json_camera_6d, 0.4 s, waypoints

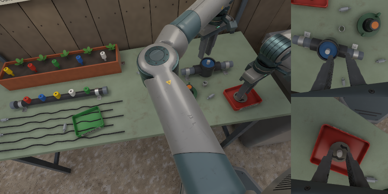R 440 -19 744, 9 52 85, -86 47 -20, 34. L 264 -193 741, 9 51 85, -86 47 -19, 30. Base. Camera 706, -9 -52 -85
{"right": {"position": [0.440, -0.019, 0.744], "rotation": [0.504, 0.711, -0.490, -0.859, 0.471, -0.201], "gripper": 0.034}, "left": {"position": [0.264, -0.193, 0.741], "rotation": [0.503, 0.715, -0.485, -0.859, 0.473, -0.195], "gripper": 0.030}, "base": [0.000, 0.000, 0.000]}

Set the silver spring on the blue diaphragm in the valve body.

{"right": {"position": [0.391, -0.066, 0.711], "rotation": [0.504, 0.711, -0.490, -0.859, 0.472, -0.199], "gripper": 0.034}, "left": {"position": [0.163, -0.155, 0.722], "rotation": [0.503, 0.713, -0.488, -0.859, 0.472, -0.195], "gripper": 0.030}, "base": [0.000, 0.000, -0.001]}
